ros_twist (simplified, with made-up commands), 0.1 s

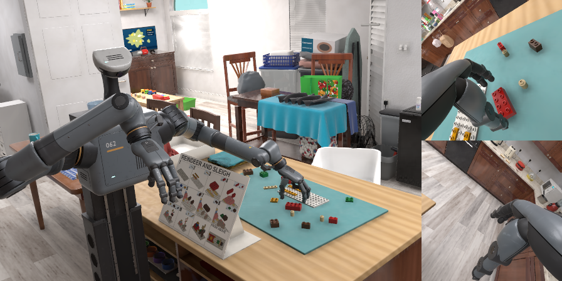R 495 -102 408, 0 0 -100, 100 0 0, 96, tips 17 -13 122, 29 106 123, 6 107 125, -18 107 121. L 288 628 64, -1 1 -100, -88 -48 1, 78, tips 17 0 124, 28 -94 125, 6 -94 125, -13 -40 67. Base. Camera 1423 -632 862, -76 57 -30, 62 78 -8

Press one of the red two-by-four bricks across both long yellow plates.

right_twist: {linear: {x: 0.000, y: 0.000, z: 0.000}, angular: {x: 0.00, y: 0.00, z: 0.00}}
right_gripper: {position: 0.096}
right_thumb: {thumb_x: 0.000, thumb_y: 0.000, thumb_z: 0.000}
right_index: {index_x: 0.000, index_y: 0.000, index_z: 0.000}
right_middle: {middle_x: 0.000, middle_y: 0.000, middle_z: 0.000}
right_ring: {ring_x: 0.000, ring_y: 0.000, ring_z: 0.000}
left_twist: {linear: {x: 0.006, y: -0.003, z: -0.046}, angular: {x: -0.02, y: -0.04, z: -0.05}}
left_gripper: {position: 0.077}
left_thumb: {thumb_x: 0.000, thumb_y: 0.000, thumb_z: 0.000}
left_index: {index_x: 0.000, index_y: 0.000, index_z: 0.000}
left_middle: {middle_x: 0.000, middle_y: 0.000, middle_z: 0.000}
left_ring: {ring_x: 0.000, ring_y: 0.000, ring_z: 0.000}
cmd_vel: {linear: {x: 0.000, y: 0.000}, angular: {z: 0.00}}
